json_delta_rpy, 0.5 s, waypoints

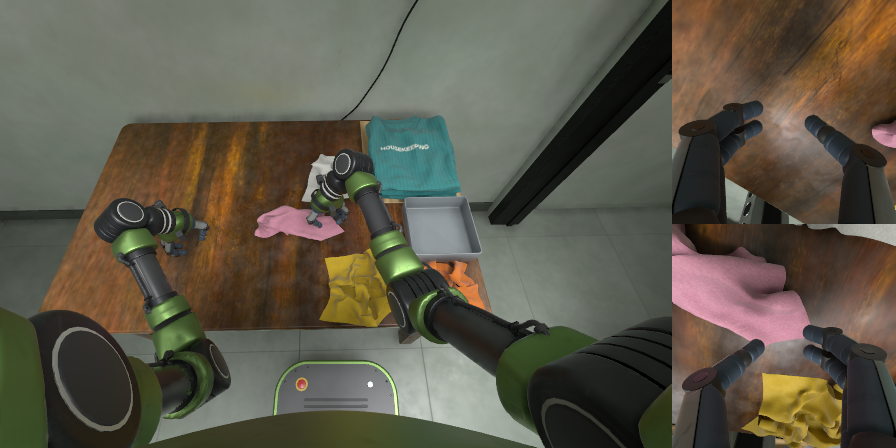R 565 23 64, 2 -1 -100, 37 -93 2, 40, tips 0 -29 145, 12 28 146, -12 28 147. L 479 403 92, 8 9 -99, 60 -80 -2, 44, tips 0 31 146, 12 -30 147, -12 -30 147. Base. Head 0 60. Camera 100 1 859, 50 0 -87, 0 -100 0

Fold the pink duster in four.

{"right": {"position": {"x": -5.8, "y": -3.6, "z": -48.9}, "rotation": {"roll": -0.2, "pitch": 1.0, "yaw": 3.3}, "thumb": {"thumb_x": 0.0, "thumb_y": -0.4, "thumb_z": -0.2}, "index": {"index_x": 0.0, "index_y": 0.9, "index_z": -0.2}, "middle": {"middle_x": 0.0, "middle_y": 0.1, "middle_z": -0.1}}, "left": {"position": {"x": 0.1, "y": 0.0, "z": 0.0}, "thumb": {"thumb_x": 0.0, "thumb_y": -0.7, "thumb_z": 0.0}, "index": {"index_x": 0.0, "index_y": -0.1, "index_z": -0.1}, "middle": {"middle_x": 0.0, "middle_y": -0.1, "middle_z": 0.0}}, "head": {"pan": 0.2, "tilt": 0.0}}
